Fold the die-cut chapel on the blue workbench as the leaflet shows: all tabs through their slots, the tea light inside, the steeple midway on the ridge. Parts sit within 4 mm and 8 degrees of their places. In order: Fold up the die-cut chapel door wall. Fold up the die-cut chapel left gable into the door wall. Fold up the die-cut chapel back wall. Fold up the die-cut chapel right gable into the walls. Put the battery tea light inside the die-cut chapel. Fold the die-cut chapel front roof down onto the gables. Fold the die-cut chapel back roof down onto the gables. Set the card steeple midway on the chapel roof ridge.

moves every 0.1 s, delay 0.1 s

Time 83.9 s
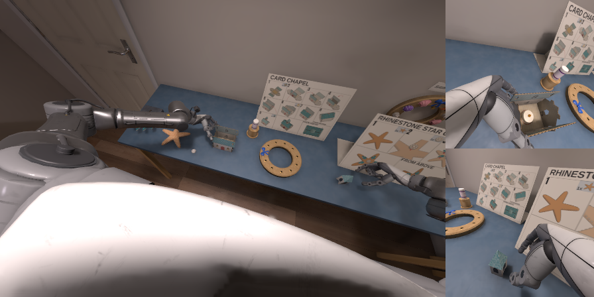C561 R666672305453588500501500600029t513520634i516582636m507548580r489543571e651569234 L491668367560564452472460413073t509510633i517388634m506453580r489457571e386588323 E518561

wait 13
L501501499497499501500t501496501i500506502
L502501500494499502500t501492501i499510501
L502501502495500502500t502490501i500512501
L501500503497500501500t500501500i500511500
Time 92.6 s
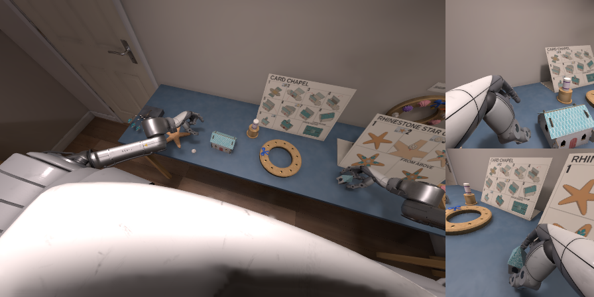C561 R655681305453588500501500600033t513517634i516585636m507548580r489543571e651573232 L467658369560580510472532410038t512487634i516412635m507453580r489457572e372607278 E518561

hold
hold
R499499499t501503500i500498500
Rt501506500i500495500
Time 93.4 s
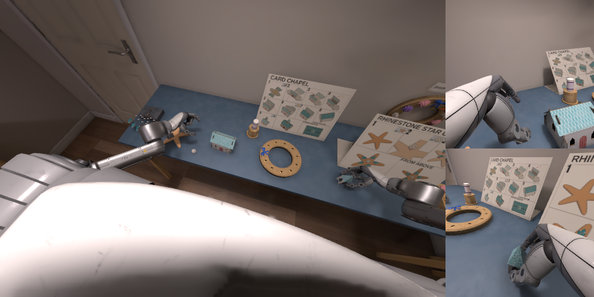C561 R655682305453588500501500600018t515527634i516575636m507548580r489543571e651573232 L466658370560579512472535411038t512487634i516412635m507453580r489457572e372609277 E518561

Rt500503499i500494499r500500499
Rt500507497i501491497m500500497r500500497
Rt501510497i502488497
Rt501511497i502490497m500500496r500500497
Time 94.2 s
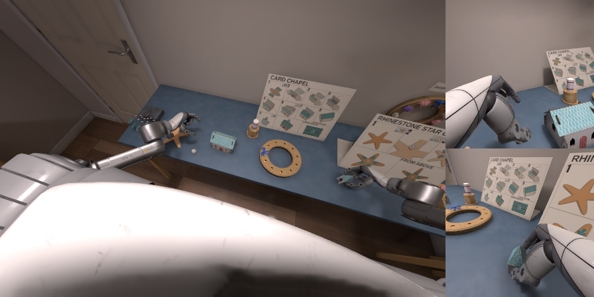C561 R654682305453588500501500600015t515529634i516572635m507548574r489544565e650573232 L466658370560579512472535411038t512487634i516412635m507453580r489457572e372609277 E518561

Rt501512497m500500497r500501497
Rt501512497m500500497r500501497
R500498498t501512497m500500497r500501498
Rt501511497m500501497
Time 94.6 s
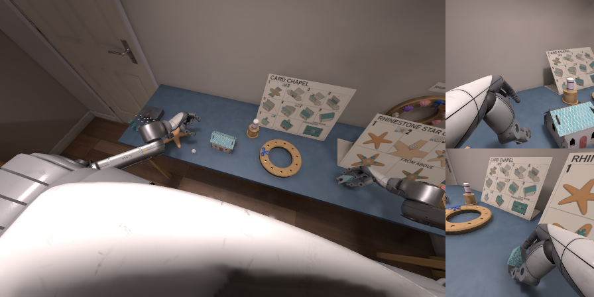C561 R655682305453588500501500600015t515529634i516572635m507548570r489545561e651573232 L466658370560579512472535411038t512487634i516412635m507453580r489457572e372609277 E518561

Rt501511497r500502499
Rt501512497
Rt501512497
R498492500t501512498
R497478501t501512498i502489498
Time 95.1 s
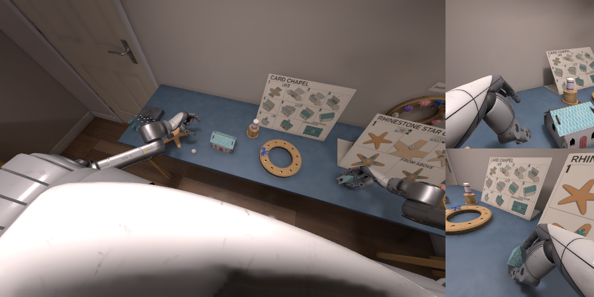C561 R655681305453588500501500600016t515529634i516572635m507549568r489547560e651572232 L466658370560579512472535411038t512487634i516412635m507453580r489457572e372609277 E518561

R489468503t500512497
R476466507500501500500t500512497e507470493
R464466511500503500500t500511497e505470490
R455466514500503500500t500511497
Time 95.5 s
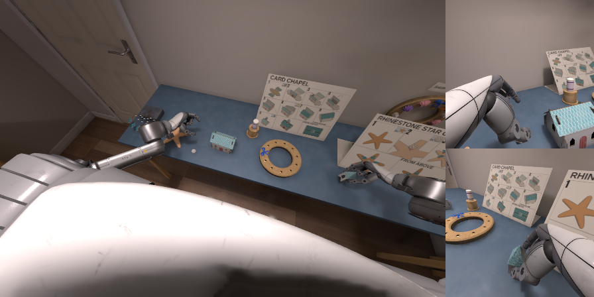C561 R648668308453588501502500600015t515529634i517572636m507549568r489547560e654559227 L465658370560579512472535411038t512487634i516412635m507453580r489457572e372608277 E518561

R452467516500503501500t500511497
R451467517500503501500t500511497
R451467517500503500500t500511497
R450467516501503500500t500511497
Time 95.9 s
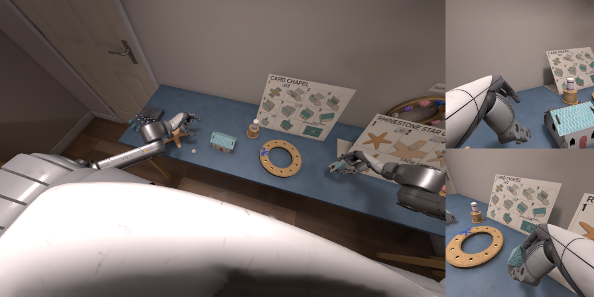C561 R627655315453588503507501600015t515529634i517572636m507549568r489547560e654553223 L466659370560579512472535411038t512487634i516412635m507453580r489457572e372609277 E518561

R450471516501503501500t500511498
R448477516500503501500t500511498
R445486518500503501500t500511498
R444494519501504501500t500512497
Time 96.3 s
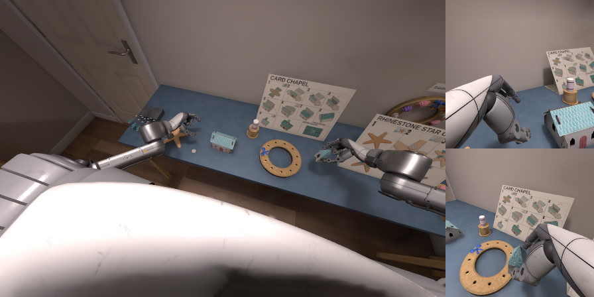C561 R605644323453588505512501599016t515529634i517572636m507549568r489547560e654559224 L466659370560579512472535411038t512487634i516412635m507453580r489457572e372609277 E518561

R443498519501504500500t500512497e492538525
R442499519501504500500t500512497
R442499519500504500500t500511497
R442499519500504500500t500511497
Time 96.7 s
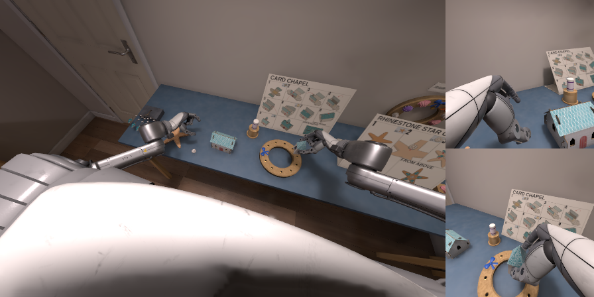C561 R580643332453588509518500598015t515529634i517572636m507549568r489547560e649575236 L466658370560579512472535411038t512487634i516412635m507453580r489457572e372608277 E518561

R442499519501504500500t500511497e476537542
R443499519501504500500t500511497e472535544
R443501518500504500500t500511497e467535544
R443503518500503500500t500511498e461534543
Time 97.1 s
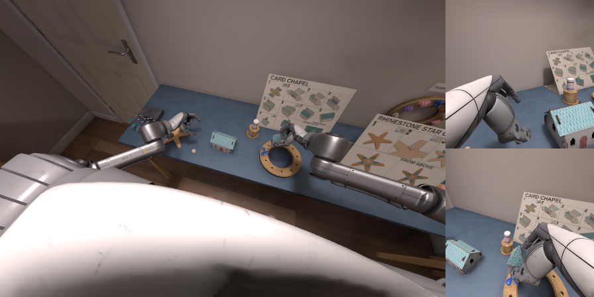C561 R556643341454588511524500597015t515529634i517572636m507549568r489547560e638591254 L466658369560579512472535411038t512487634i516412635m507453580r489457572e372608277 E518561

R443506518501503500500t500511498e457532541
R444509518501504500500t500511498e453530539
R444510518500504499500t500512497e449528537
R444510518500504500500t500512497e446524534
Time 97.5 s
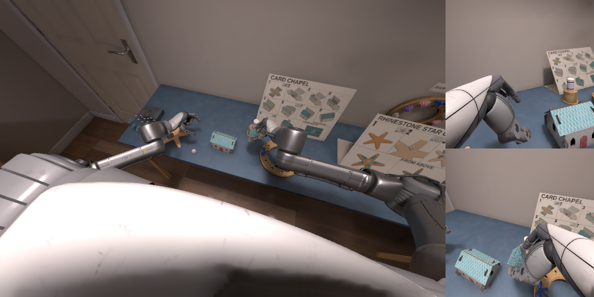C561 R531646349454588514530500596016t515529634i517572636m507549568r489547560e618604271 L466658369560579512472535411038t512487634i516412635m507453580r489457572e373608276 E518561

R444510518501504500500t500511497e445520531
R445510518501504500500t500511497e443516528
R457507513501503500500t500511497e455511520
R480503506t500511497e477505509
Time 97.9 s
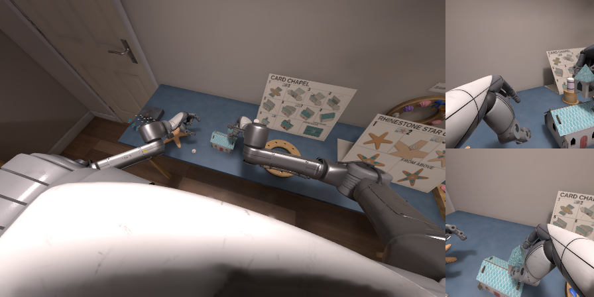C561 R507651358455588516535501594015t515529634i517572636m507549568r489547560e597611283 L466658369560579512472535411038t512487634i516412635m507453580r489457572e373609276 E518561

Rt500511497
Rt500511498
R502499498t500511498
R500499499500501500500t500511498
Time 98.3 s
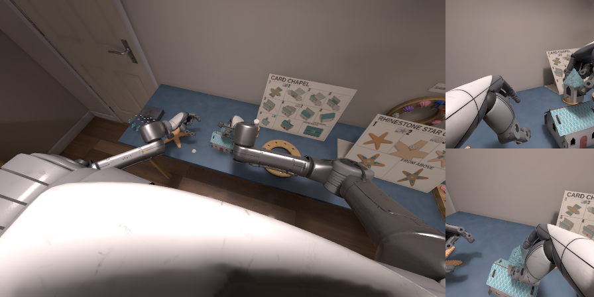C561 R504651359456588517536500593016t515529634i517572636m507549568r489547560e595612283 L466658369560579512472535411038t512487634i516412635m507453580r489457572e373609276 E518561

R500499499t500512497
Rt500512497
Rt500511497
Rt500511497
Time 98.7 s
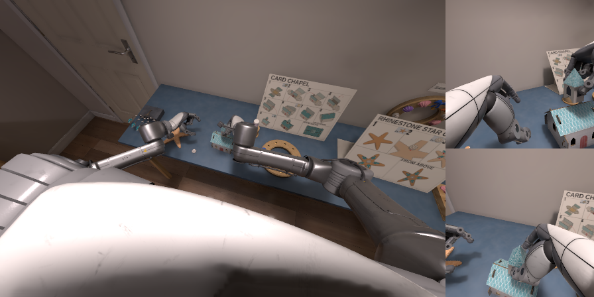C561 R505651359456588517536500593015t515529634i517572636m507549568r489547560e595612283 L466658369561579512472535411038t512487634i516412635m507453580r489457572e373609276 E518561

Rt500511497
R500500499t500511497
R498505500t500511498
R497511501t500511498
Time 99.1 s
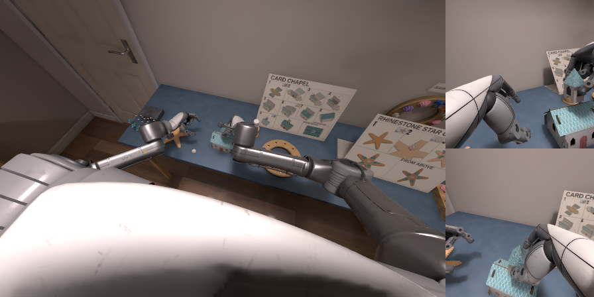C561 R504652359456588517536500593015t515529634i517572636m507549568r489547560e595612283 L466658369561579512472535411038t512487634i516412635m507453580r489457572e373609276 E518561

R498513500t500511498
R499511499t500512497
R500508499t500511497
R501506499t500511497
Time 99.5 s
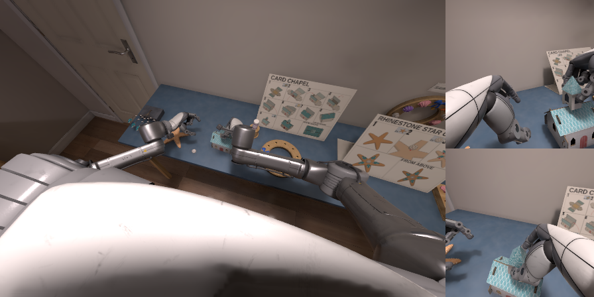C561 R503657359456588517536500593015t515529634i517572636m507549568r489547560e593614281 L466658369561579512472535411038t512487634i516412635m507453580r489457572e373609276 E518561

R501504499t500511497
R501502498t500511497
R501501498t500511498
Rt500511498
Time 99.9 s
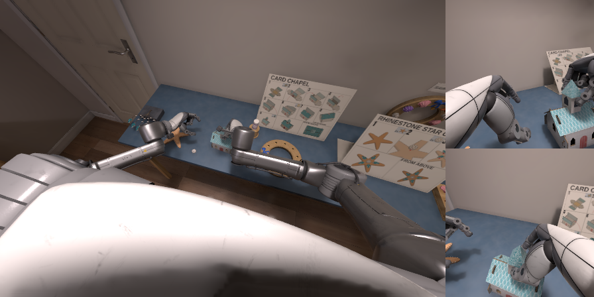C561 R503659359456588517536500593015t515529634i517572636m507549568r489547560e593615281 L466658369561579512472535411038t512487634i516412635m507453580r489457572e373609276 E518561

Rt500511498
Rt500511497
Rt500511497
Rt500511497
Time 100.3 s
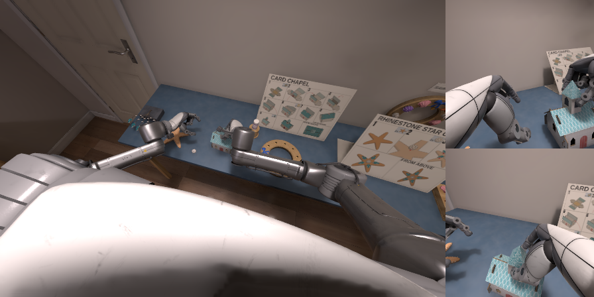C561 R503659359456588517536500593016t515529634i517572636m507549568r489547560e593615281 L466658369561579512472535411038t512487634i516412635m507453580r489457572e373609276 E518561

Rt500511497
R502499498t500511498
Rt500511498
Rt500511498
Rt500511497
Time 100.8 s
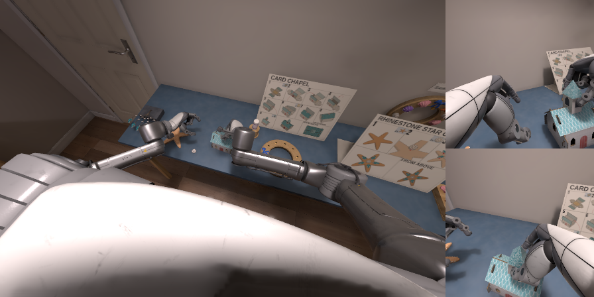C561 R504659359456588517536500593016t515529634i517572636m507549568r489547560e593615280 L466658369561579512472535411038t512487634i516412635m507453580r489457572e373609276 E518561

Rt500511497
Rt500506499i501494499
Rt500501500i500499500
Rt500499500i500501500
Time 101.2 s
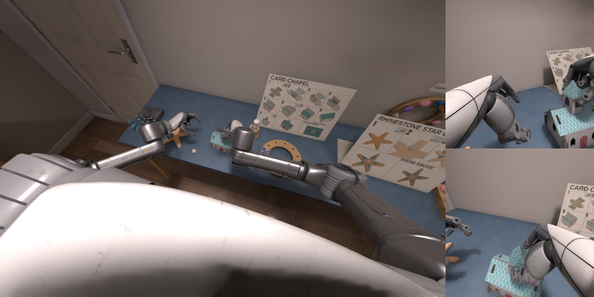C561 R504659359456588517536500593016t515528634i517572636m507549568r489547560e593615280 L466658369561579512472535411038t512487634i516412635m507453580r489457572e373609276 E518561

hold
Rt500499500i500501500
Rt500499500
Rt499495500i500504500
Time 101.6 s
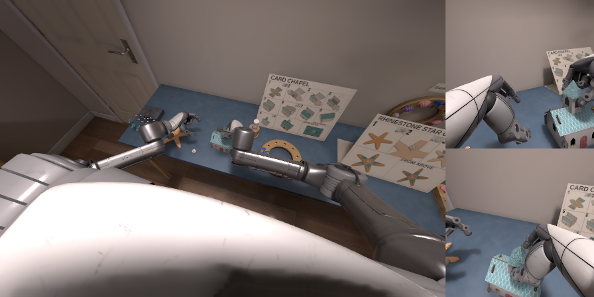C561 R504659359456588517536500593019t515527634i517574636m507549568r489547560e593615280 L466658369561579512472535411038t512487634i516412635m507453580r489457572e373609276 E518561

Rt499493500i500507500m500499505r500498505
Rt499491500i500510500m499499506
Rm499500506r500499506
Rm500500506r500499506
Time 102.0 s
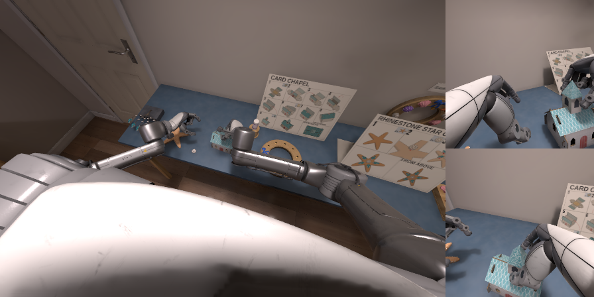C561 R504659359456588517536500593032t513518634i516584636m507548573r489545566e593615280 L466658369561579512472535411038t512487634i516412635m507453580r489457572e373609276 E518561

Rm500500506r500499505
Rm500499505
Rr500499502
R504497497e504495503
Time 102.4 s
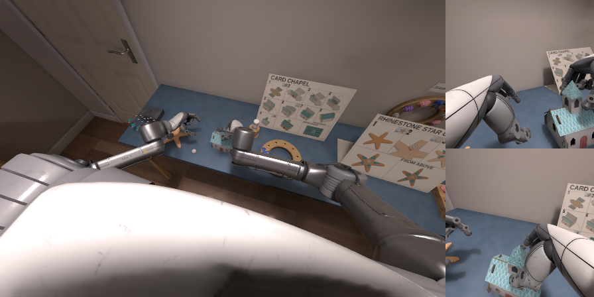C561 R504659359456588517536500593033t513517634i516585636m507547580r489544571e593615280 L466658369561579512472535411038t512487634i516412635m507453580r489457572e373609276 E518561

R511492495
R519487492
R526483489
R532478486e532487491
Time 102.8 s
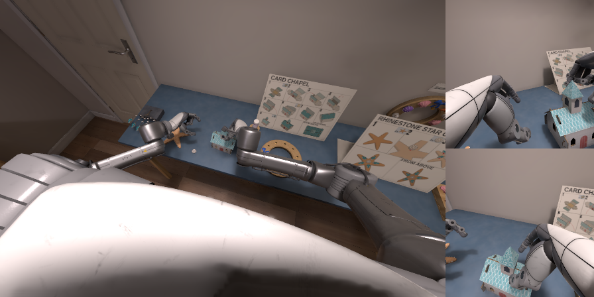C561 R511655356456588517536500593033t513517634i517585636m507547580r489543571e601613278 L466658369561579512472535411038t512487634i516412635m507453580r489457572e373609276 E518561

R538473484e538482490
R541470483
R543469483
R535474486
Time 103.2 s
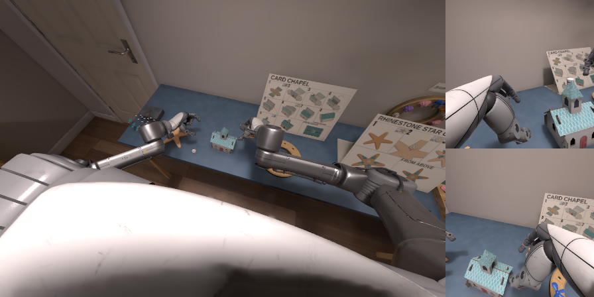C561 R528642350456588518537500593033t513517634i516585636m507547580r489543571e618605271 L466658369561579512472535411038t512487634i516412635m507453580r489457572e373608276 E518561

R518486492
R504496497
hold
hold
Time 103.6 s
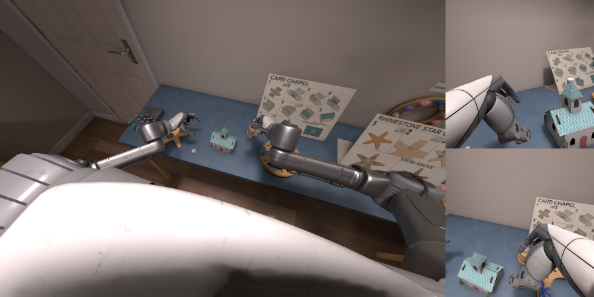C561 R532639348456588517536500593033t513517634i517585636m507547580r489543571e622602269 L466658369561579512472535411038t512487634i516412635m507453580r489457572e373608276 E518561

hold
hold
hold
hold
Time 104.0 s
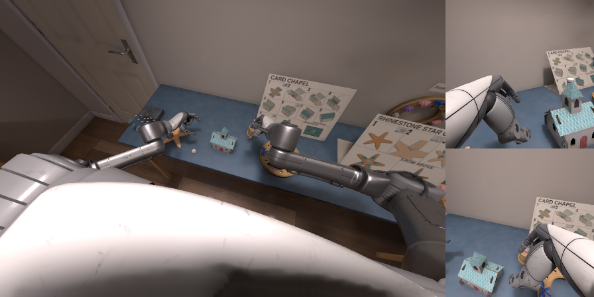C561 R532639348456588517536500593033t513517634i516585636m507547580r489543571e621602269 L466658369561579512472535411038t512487634i516412635m507453580r489457572e373608277 E518561

hold
hold
hold
hold
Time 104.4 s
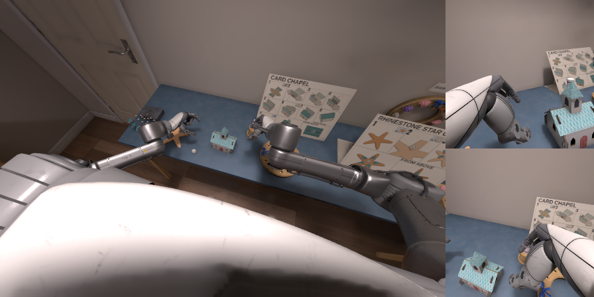C561 R532639348456588517536500593033t513517634i516585636m507547580r489543571e621602269 L466658369561579512472535411038t512487634i516412635m507453580r489457572e373608276 E518561

hold
hold
hold
hold
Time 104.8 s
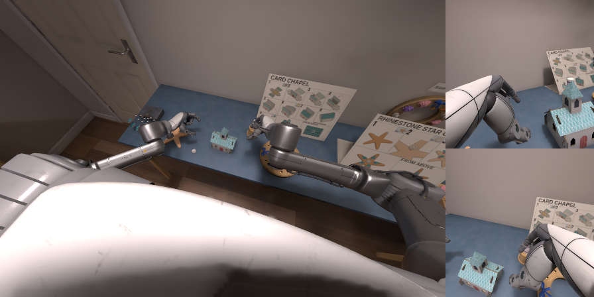C561 R532639348456588517536500593033t513517634i517585636m507547580r489543571e621602269 L466658369561579512472535411038t512487634i516412635m507453580r489457572e373608276 E518561

done
